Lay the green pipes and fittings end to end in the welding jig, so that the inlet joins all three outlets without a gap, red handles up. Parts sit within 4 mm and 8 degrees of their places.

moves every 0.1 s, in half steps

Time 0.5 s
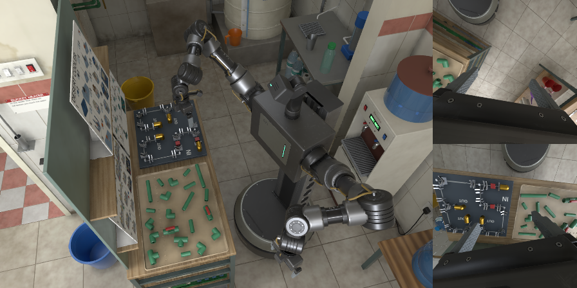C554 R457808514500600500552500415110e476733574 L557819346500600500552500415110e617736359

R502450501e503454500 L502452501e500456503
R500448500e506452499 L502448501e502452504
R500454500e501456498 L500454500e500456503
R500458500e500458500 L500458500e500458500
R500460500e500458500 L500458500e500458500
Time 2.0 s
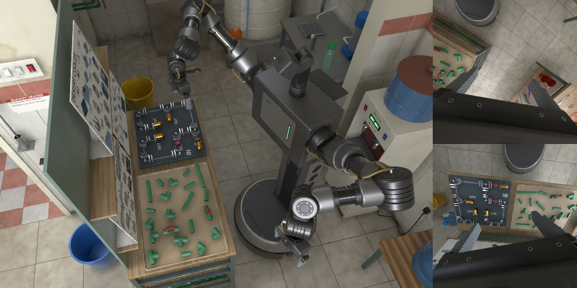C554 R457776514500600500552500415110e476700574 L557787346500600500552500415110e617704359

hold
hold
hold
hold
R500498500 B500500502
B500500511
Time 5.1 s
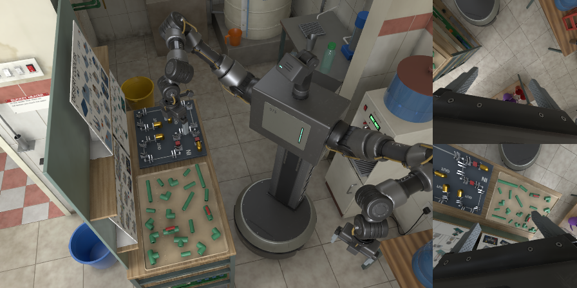C554 R452776476501600496572496431110e457702541 L608787344500600500578500437110e660703376

R467502545492514497500e502520561
R466506549491516496500e501526566
R465512554489516494500e500532570
R468520556489516492500e500542577
R471528556487516490500e500552574
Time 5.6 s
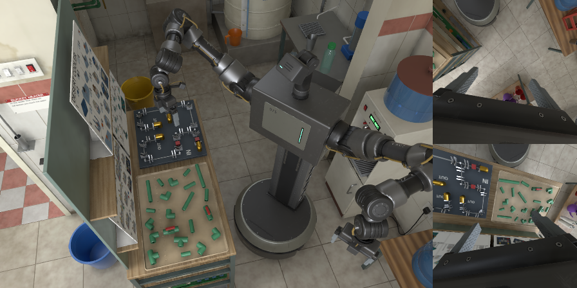C554 R444779490506599485561484422110e457710559 L608787344500600500578500437110e660704376

R475536554487516488500e498562576
R481544546485516486500e496570569
R487554538485514484500e494580562
R493564527484514481500e489590554
R498572513484514481500e488596543
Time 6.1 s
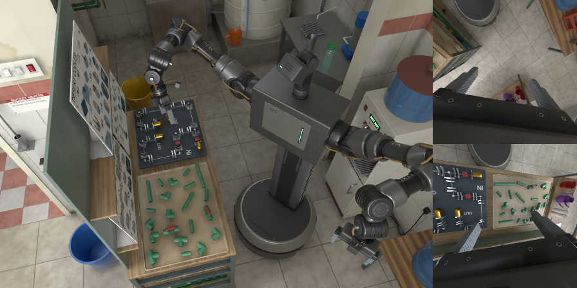C554 R440793500517593469545464418110e456731577 L608787344500600500578500437110e660704376

R501578498484512481500e484600528
R508582483485510479500e479608512
R514582468490506480500e473602493
R523582452493504480500e467600473
R531580438494500481500e469598462
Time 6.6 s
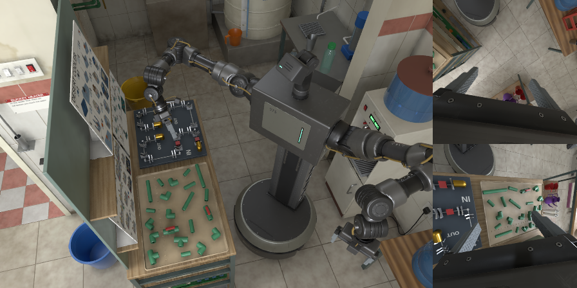C554 R444815492532584457531448421110e449759579 L608787344500600500578500437110e660704376

R538572426496496482500e463586445
R542564419498490486500e462572430
R547554413500486490500e464558418
R553550412504484495500e463548405
R553542415506482499500e467532401
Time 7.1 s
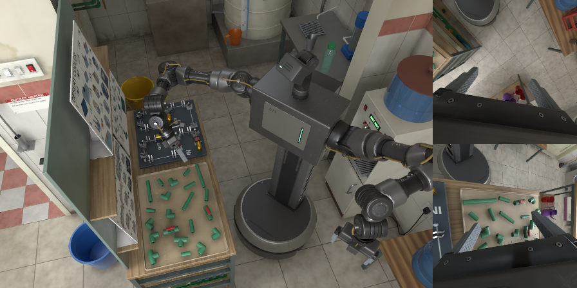C554 R456831470545581462535445424110e439777559 L608787344500600500578500437110e660703376

R550532420508480503500e470518393
R544526428510480507500e474500394
R540522435510478513500e478484392
R532516444510480517500e483470395
R524512451510480520500e489462400
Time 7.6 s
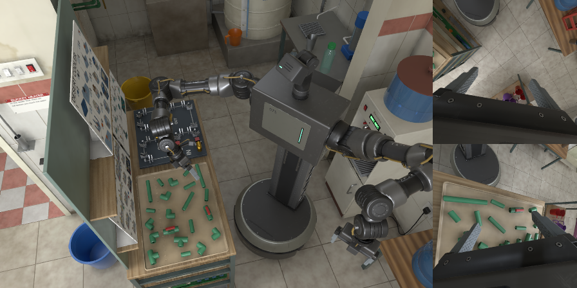C554 R466837452543588478554456428110e432776530 L608787344500600500578500437110e660704376

R514508458511482523500e497456410
R505504466511484526500e500450413
R496500472511486526500e506444422
R488498476510486527500e508442429
R481494481508488526500e512446440
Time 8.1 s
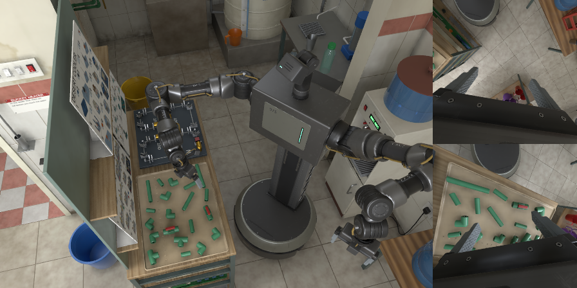C554 R465838444523597493572478434110e432763508 L608787344500600500578500437110e660704376

R479492485508492526500e515448446
R478490489508494523500e515452454
R479490492505494521500e513458465
R480488493504494518500e512460474
R482492497504496515500e511472478
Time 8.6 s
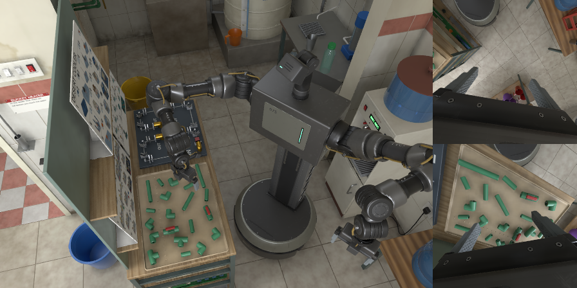C554 R459836441504600499578496438110e436751497 L608787344500600500578500437110e660704376

R485492496502498511500e508478486
R492494497501500506500
R496498499
R498498499502500501500
R500500500
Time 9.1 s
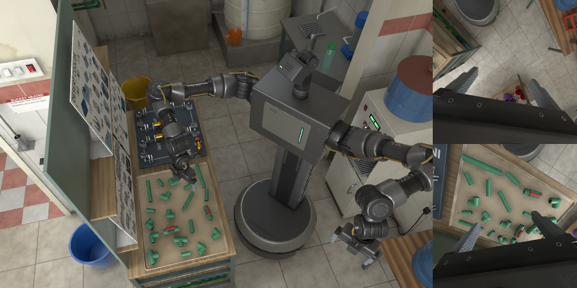C554 R458835440500600500578500438110e437748494 L608787344500600500578500437110e660704376

hold
hold
R498502496497498500500
R497506488497494500469e506496489
R497514470496488502500e513490472
R494522451495482504500e516494462
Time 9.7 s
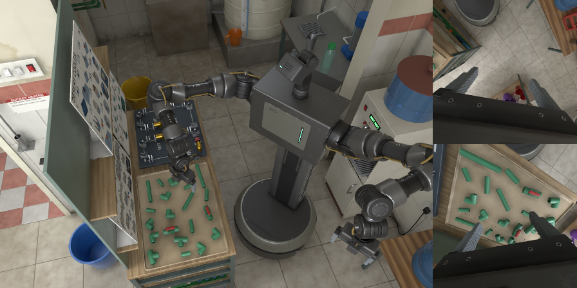C554 R457836437499600499581500442093e438747491 L608787344500600500578500437110e660704376

R493530432494476505500
R490538416492470504500
R489544407489466504500
R487546406489464504500
R487548406486464505500
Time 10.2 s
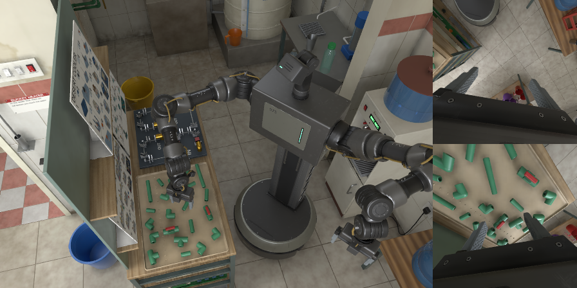C554 R454847416497600491594500466079e444753476 L608787344500600500578500437110e660704376

R487554406486466505500e532540444
R490564413488468503500e537546443
R491576418489470502500e539556444
R493578432492474501500
R494570451492482501500
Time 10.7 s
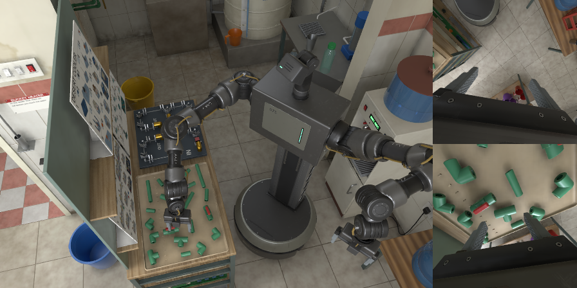C554 R451864393499598481600500494079e454766461 L608787344500600500578500437110e660704376

R497556470494488501500
R498534489
R500516497
hold
hold
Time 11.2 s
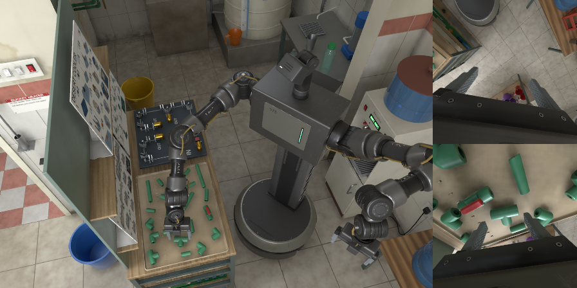C554 R451873389500598479600500500079e458774458 L608787344500600500578500437110e660704376

R500502500
R500510500
R502518501
R502524501
R500524500
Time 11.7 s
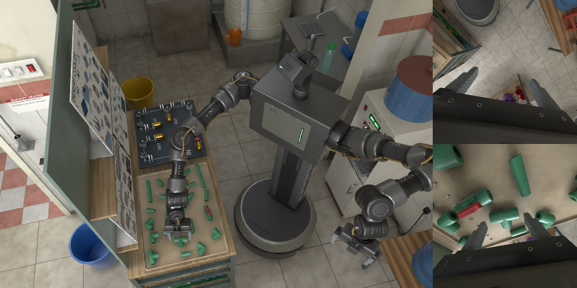C554 R451876389500598479600500499079e459776457 L608787344500600500578500437110e660704376

R500522500
R499518502
R499512502
R500506500
hold
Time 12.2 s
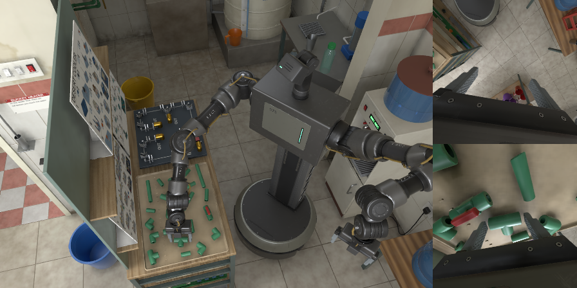C554 R451880389500598479600500499079e460780457 L608787344500600500578500437110e660704376

hold
R500500500500500500473
hold
hold
hold
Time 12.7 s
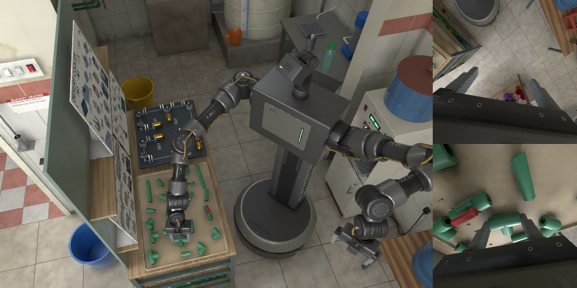C554 R451880389500598479600500499063e460780456 L608787344500600500578500437110e660704376

R500498500
R500488500
R499474502
R498450506
R498430513e473440520
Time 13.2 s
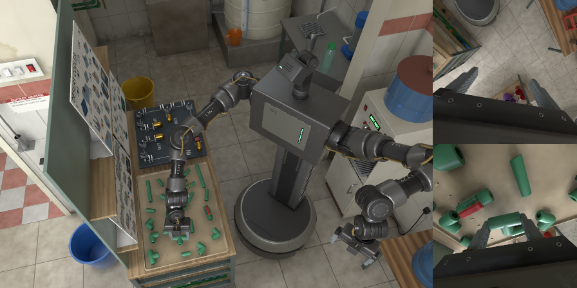C554 R451873390500598479600500499063e458776458 L608787344500600500578500437110e660704376

R497420530
R492428551500498500500
R486448572
R483472590501496498500
R482488601501496498500e446476589
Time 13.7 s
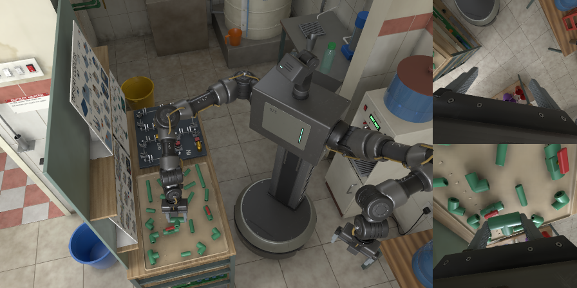C554 R448859407500598479600501501063e445761474 L608787344500600500578500437110e660704376

R481496606501496498500e451478593
R483500607
R483500604500496500500
R481502606500496500500
R483502607
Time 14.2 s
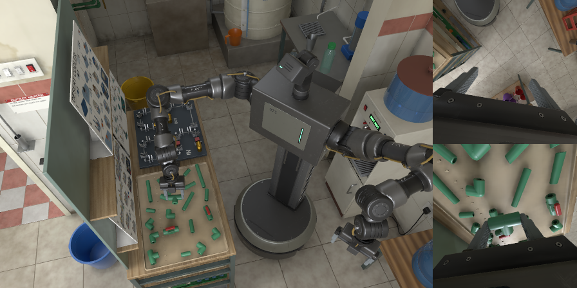C554 R444859436501598478600500504063e434758500 L608787344500600500578500437110e660704376

R483502607501496498500e480514605
R483500604
R481500606500496500500
R481500606
R484502602500496500500
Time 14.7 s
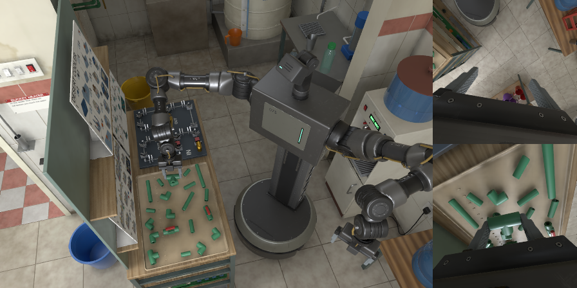C554 R439859464501598478600500507063e431761529 L608787344500600500578500437110e660704376

R483500604e514516612
R481500606503498500500
R481500606503496500500
R483502604500496500500
R483500604
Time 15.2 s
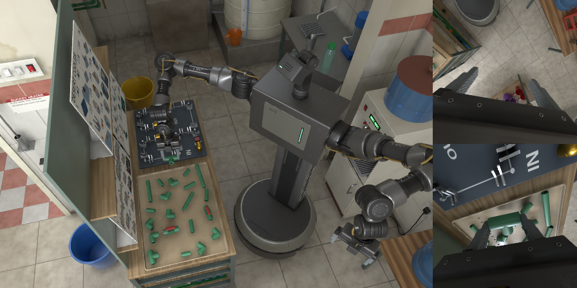C554 R435859492502598479599500511063e438764559 L608787344500600500578500437110e660704376

R481500606500498500500
R483500604500496500500
R483502604502496501500
R483500604
R483500604501498498500
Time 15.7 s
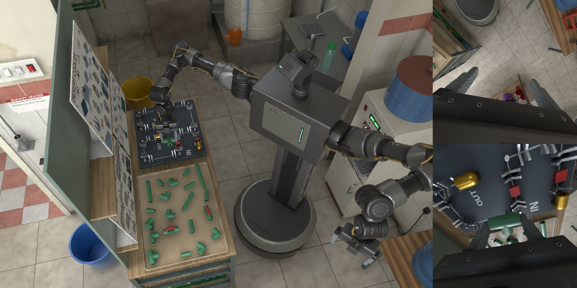C554 R430859521503598479599500514063e453768583 L608787344500600500578500437110e660704376

R483502604500496500500e558516563
R481502606e554518555
R483500604502498501500e553516547
R481500606502496501500
R481500603500496500500
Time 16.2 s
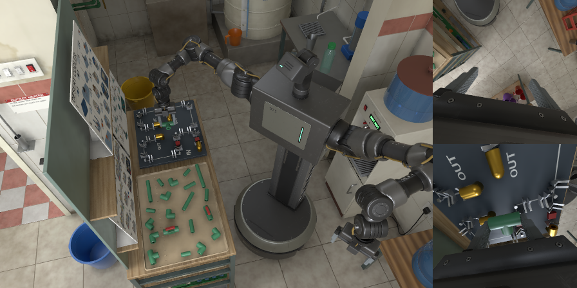C554 R426859549503598479598500517063e468771598 L608787344500600500578500437110e660703376

R483502604
R483500604502498501500e525482521
R483500604502496501500e515474514
R483500604e508482509
R481500600500498500500e502488501
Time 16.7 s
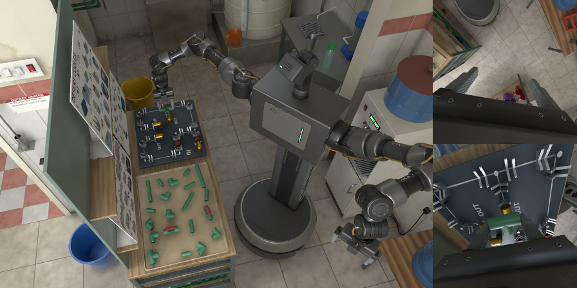C554 R421859577504598479598500520063e474767602 L608787344500600500578500437110e660703376

R483504594501496498500e494492495
R486510576e489496492 Le499500502
R490516557502498501500
R494524535
R499532519
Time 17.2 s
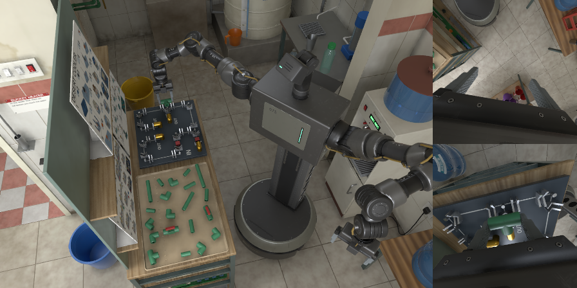C554 R419864593504598479598500522063e471767600 L608787344500600500578500437110e660703376

R498524506
R499516502
R500508500
hold
hold
R501502498
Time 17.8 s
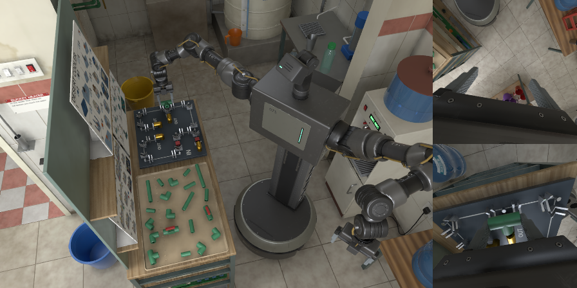C554 R418867594504598479598500522063e470768599 L608787344500600500578500437110e660704376

R501508498501500498500
R500514500
R498516499
R500518500
R500518500
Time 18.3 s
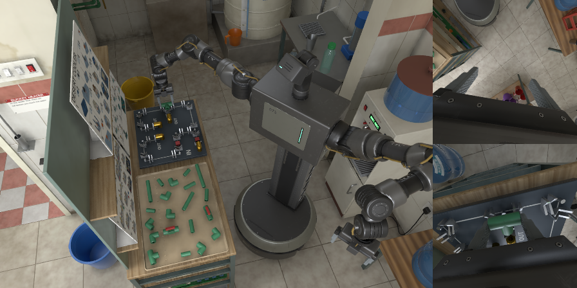C554 R418871593505598480598499522063e468769598 L608787344500600500578500437110e660704376

R500512500
R500508500
hold
hold
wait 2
R501500498500500500510
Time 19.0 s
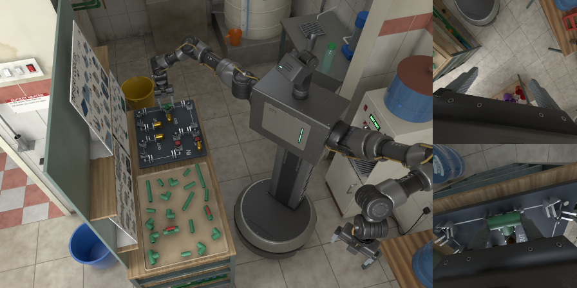C554 R418873593505598480598500522063e467770597 L608787344500600500578500437110e660704376

R500500500500500500509
R500500500
hold
R500494500
R502482501
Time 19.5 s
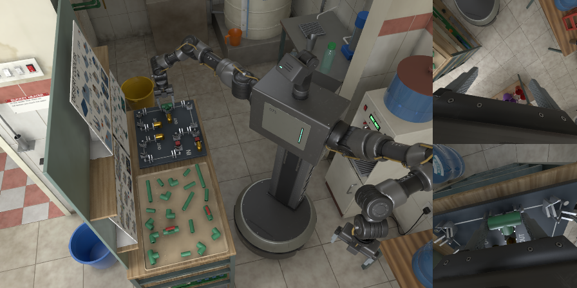C554 R418872593505598480598500522072e467770597 L608787344500600500578500437110e660704376

R502462501
R503438500
R503424492
R504422478502498501500
R507436460503496500500
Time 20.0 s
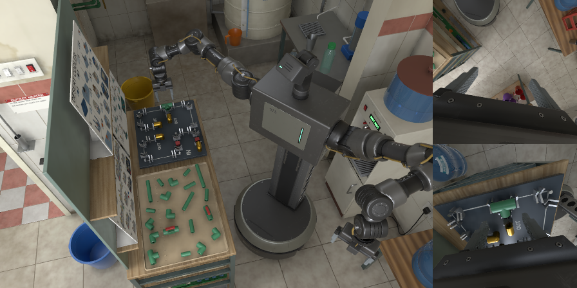C554 R419856591504598480598500522072e472764601 L608787344500600500578500437110e660703376

R510458440504496501500e510470507
R512478420504494501500e502476501
R517492403504492501500
R519498397506492502500
R518498391506492502500
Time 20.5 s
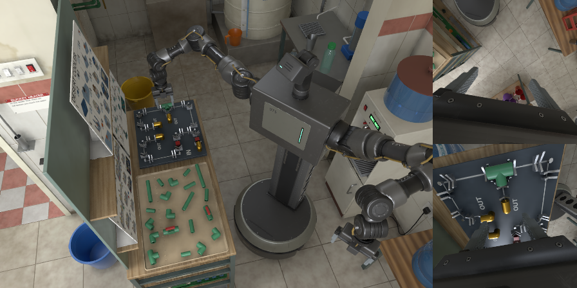C554 R422850570504599486596500528072e472760601 L608787344500600500578500437110e660703376

R519500394504492501500e468520476
R517500396504494501500
R519500394506494502500
R519500394506492502500
R519500394506492502500
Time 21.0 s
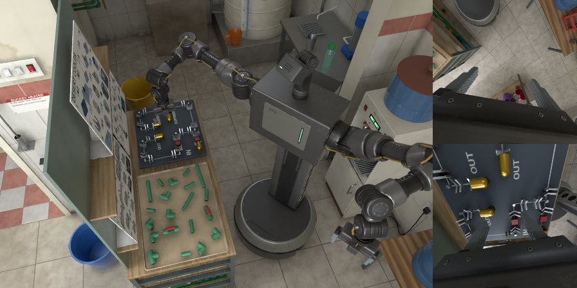C554 R427850541503600492594500534072e461763592 L608787344500600500578500437110e660704376

R519498394506492502500
R519498394506492502500
R517500396506492502500
R516500405506492502500
R514500421504494501500
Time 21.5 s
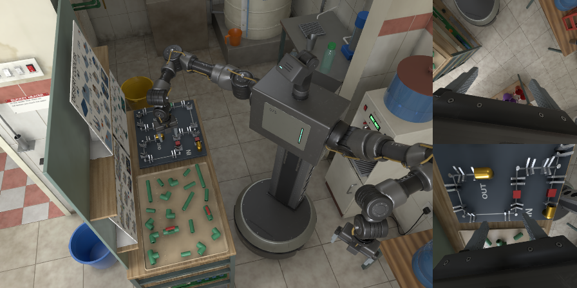C554 R431850514501600498591500541072e444767571 L608787344500600500578500437110e660704376

R512500440503496502500e468500442
R509500462
R503498480500498500500
hold
R501500498
